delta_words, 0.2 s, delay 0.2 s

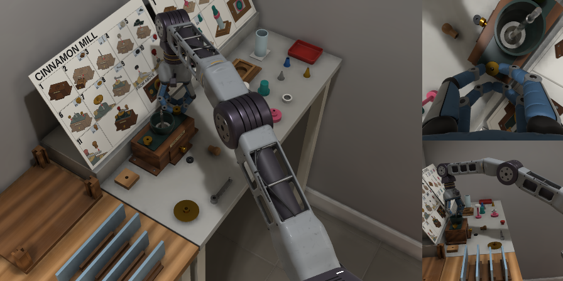R -93 1102 1100, 1 98 -21, -100 0 -2, 18, tips 18 -18 146, 18 17 145, -18 5 141, -18 -6 142. Camera 1194, 0 75 66, 100 -1 0

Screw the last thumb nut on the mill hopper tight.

R right 15 up 1 near 8 cw 55 close 15t500516493i500478490m500489494r500511495
